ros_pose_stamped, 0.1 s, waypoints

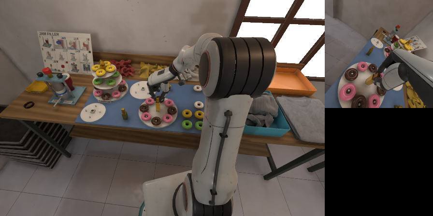R 583 32 133, -1 4 -100, 38 92 3, 2, tips 21 48 177, 23 79 179, 9 64 89, -15 60 80, -31 59 73. Base. Camera 17 138 726, 63 -15 -76, -23 -97 0
pose: {position: {x: 0.5832, y: 0.0321, z: 0.1327}, orientation: {x: -0.196, y: -0.980, z: -0.019, w: 0.008}}
gripper: {position: 0.0019}
thumb: {thumb_x: 0.0208, thumb_y: 0.0479, thumb_z: 0.1768}
index: {index_x: 0.0228, index_y: 0.0785, index_z: 0.1789}
middle: {middle_x: 0.0092, middle_y: 0.0637, middle_z: 0.0889}
ring: {ring_x: -0.0145, ring_y: 0.0602, ring_z: 0.0802}
little: {little_x: -0.0311, little_y: 0.0591, little_z: 0.0725}
base: {forward: 0.0000, left: 0.0000, turn_left: 0.000}

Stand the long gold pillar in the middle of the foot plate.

pose: {position: {x: 0.5830, y: 0.0319, z: 0.1298}, orientation: {x: -0.196, y: -0.980, z: -0.019, w: 0.008}}
gripper: {position: 0.0000}
thumb: {thumb_x: 0.0221, thumb_y: 0.0614, thumb_z: 0.1730}
index: {index_x: 0.0248, index_y: 0.0652, index_z: 0.1741}
middle: {middle_x: 0.0091, middle_y: 0.0636, middle_z: 0.0886}
ring: {ring_x: -0.0144, ring_y: 0.0602, ring_z: 0.0802}
little: {little_x: -0.0304, little_y: 0.0589, little_z: 0.0730}
base: {forward: 0.0001, left: 0.0005, turn_left: 0.000}
